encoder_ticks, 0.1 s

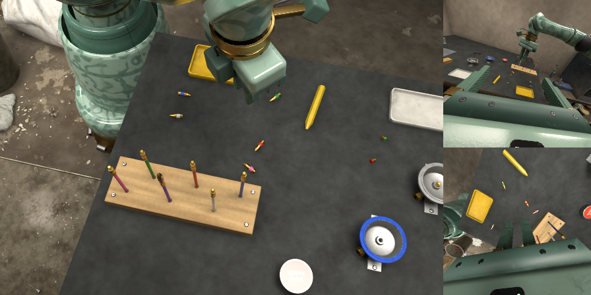R joints 122 2 -108 47 152 -103 170, 644 -29 153, 0 12 -99, 99 -11 -1, 18. L joints -5 60 36 139 119 -45 172, 454 257 240, 66 -74 -10, -74 -67 6, 110. Torso joints 204. Camera 861 -238 627, -32 24 -92, 60 80 0
3440,2072,819,2579,3775,873,3982,18,1996,2735,2461,3627,3400,1537,4009,110,204

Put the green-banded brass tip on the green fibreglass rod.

3403,2027,834,2569,3734,930,3956,18,1996,2735,2461,3627,3401,1537,4008,110,204
